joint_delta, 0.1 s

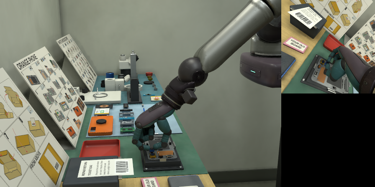R joints -74 67 -45 92 50 12 13, 525 342 34, 0 0 -100, 100 -1 0, 2, tips 18 34 106, 19 57 108, 6 45 65, -10 41 59, -22 41 53. Torso joints 720. Base. Camera 590 1148 406, -5 -97 -25, -100 6 -2

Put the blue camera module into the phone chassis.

R493517487491503517520498t501503499i501496498m500500501r500500500l500499500 B500500500
